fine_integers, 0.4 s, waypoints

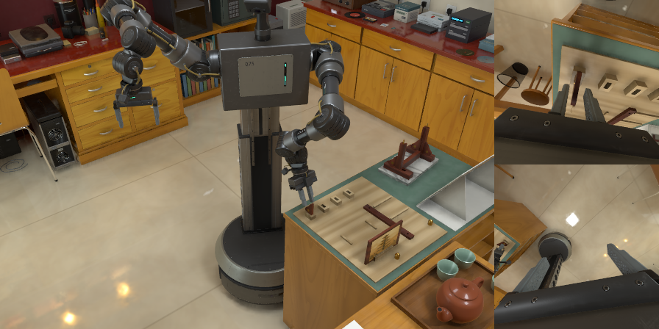R 421 -472 543, 0 0 -100, 0 -100 0, 110. L 380 137 81, 36 20 -91, -49 87 0, 28. Base. Camera 1785 -225 1332, -80 7 -59, 11 99 -3
42092,-47187,54340,-31411,6,-2,11000,38034,13696,8104,-6964,26393,1477,2814,0,0,0

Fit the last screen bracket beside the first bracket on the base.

42098,-47186,54337,-31413,12,-4,11000,39157,14313,5353,-7012,26385,1462,2814,1,0,-5
